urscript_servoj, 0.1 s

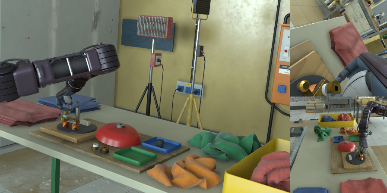R joints 107 32 -117 101 112 -32 -41, 501 3 106, 26 0 -97, -4 100 -1, 10, tips 13 23 104, 13 55 105, 5 38 53, -9 36 47, -18 35 42. Torso joints 565. Base. Camera -644 -1061 505, 84 51 -20, 53 -84 7
servoj([1.8702, 0.5544, -2.0398, 1.7685, 1.9616, -0.5593, -0.7089])
rq_move(223)
set_thumb([0.013, 0.023, 0.104])
set_index([0.013, 0.055, 0.105])
set_middle([0.005, 0.038, 0.053])
set_ring([-0.009, 0.036, 0.047])
set_little([-0.018, 0.035, 0.042])
set_torso([0.565])
set_base([0.000, 0.000, 0.0000])

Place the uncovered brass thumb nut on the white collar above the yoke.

servoj([2.0514, 0.4604, -2.2751, 1.8730, 1.6161, -0.3579, -0.0480])
rq_move(255)
set_thumb([0.014, 0.037, 0.100])
set_index([0.015, 0.040, 0.101])
set_base([0.000, 0.000, -0.0001])
